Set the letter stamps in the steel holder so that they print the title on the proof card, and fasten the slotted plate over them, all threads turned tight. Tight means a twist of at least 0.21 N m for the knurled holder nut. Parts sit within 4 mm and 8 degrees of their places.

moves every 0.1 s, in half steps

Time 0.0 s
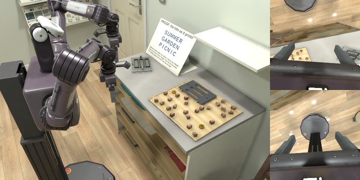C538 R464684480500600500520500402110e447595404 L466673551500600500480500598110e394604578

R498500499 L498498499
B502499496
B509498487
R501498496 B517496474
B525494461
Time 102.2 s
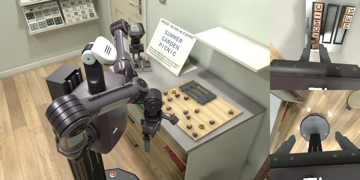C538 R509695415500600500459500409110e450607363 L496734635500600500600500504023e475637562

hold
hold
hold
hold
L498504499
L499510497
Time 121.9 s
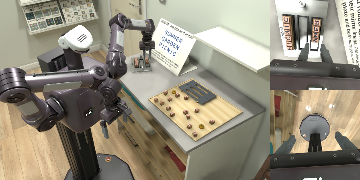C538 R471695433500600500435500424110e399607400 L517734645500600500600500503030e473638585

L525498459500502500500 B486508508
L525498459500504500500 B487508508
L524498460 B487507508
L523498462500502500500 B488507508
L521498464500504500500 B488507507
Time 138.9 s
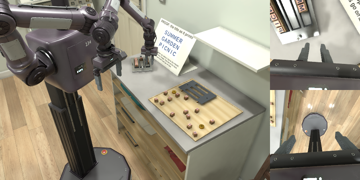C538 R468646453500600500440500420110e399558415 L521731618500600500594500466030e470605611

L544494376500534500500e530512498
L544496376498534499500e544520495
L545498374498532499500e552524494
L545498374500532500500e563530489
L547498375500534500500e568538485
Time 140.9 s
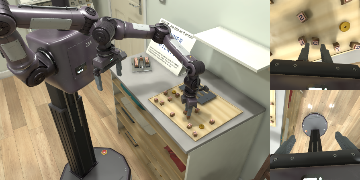C538 R468646453500600500440500420110e399558416 L566738497500600500510500401030e530643557

hold
hold
hold
L498498499
L497500498501502498500
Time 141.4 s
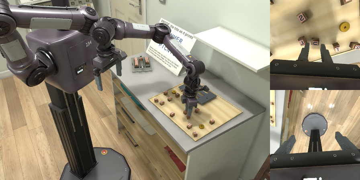C538 R468646453500600500440500420110e399558416 L566738498500600500510500401030e530643557

L497504498
L497508498
L498512499
L498514499
L497514501
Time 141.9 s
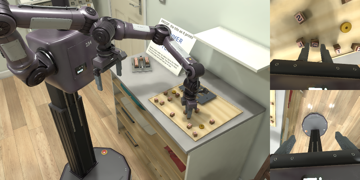C538 R468646453500600500440500420110e399558416 L566742497501600500510500400030e530644556

L497514501
L497514501
L497510501
L497504501
hold
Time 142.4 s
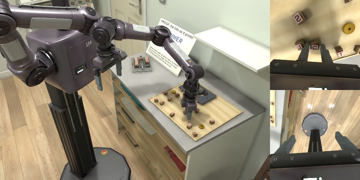C538 R468646453500600500440500420110e399558416 L566745497501600500510500400030e530646555

hold
L496498499500500500487
hold
L498498499
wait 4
L497496501500500500492
hold
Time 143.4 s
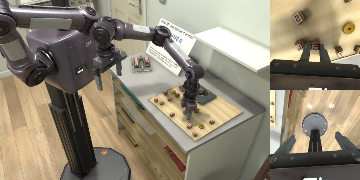C538 R468646453500600500440500420110e399558416 L566745497500600500510500400023e530646555

hold
hold
L496486499
L496470499
L498460503
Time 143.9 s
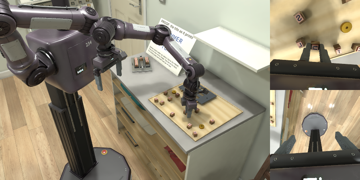C538 R468646453500600500440500420110e399558416 L566742497500600500510500400023e530644556

L493456510500498500500
L486462529500490500500
L478472555500482500500
L469478587500474500500
L461478611500468500500
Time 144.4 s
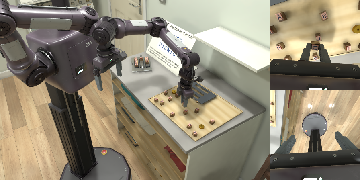C538 R468646453500600500440500420110e399558415 L560733513501600500526500403023e526639570

L456478622499464502500
L455476623499462502500
L452480624500462500500
L453484622500462500500
L455490623500462500500
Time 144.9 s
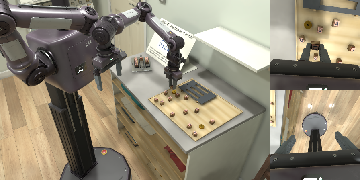C538 R468646453500600500440500420110e399558415 L548728548501600500559499419023e507627597

L455496626500462500500
L455500626499464502500e420454545
L453500625499464502500
L453498625500462500500
L453498625502462501500
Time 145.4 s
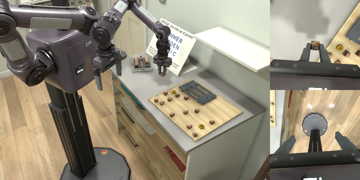C538 R468646453500600500440500420110e399558415 L536728584500600500584500446023e485613608

L453500625500462500500e438472514
L455504626501462498500
L455508626501462498500
L453510625500462500500
L455510623500462500500
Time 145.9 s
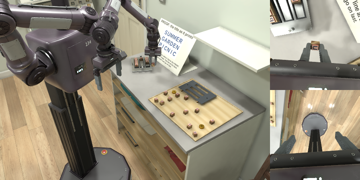C538 R468646453500600500440500420110e399558415 L524730619500600500598500480023e472607611

L458510618500464500500e484514506
L464512598500470500500
L471510577503476499500
L481506547503486499500
L490502519500494500500
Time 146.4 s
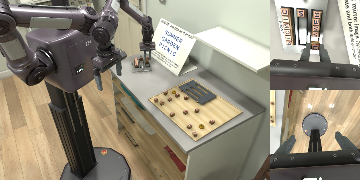C538 R468646453500600500440500420110e399558415 L517733641500600500600500503023e470610612

L496500507
hold
hold
hold
L497504501
L498510499
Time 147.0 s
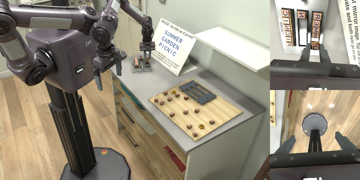C538 R468646453500600500440500420110e399558415 L517734641500600500600500503023e470611612

L498518499
L497524501
L498526499
L498524499
L497520501
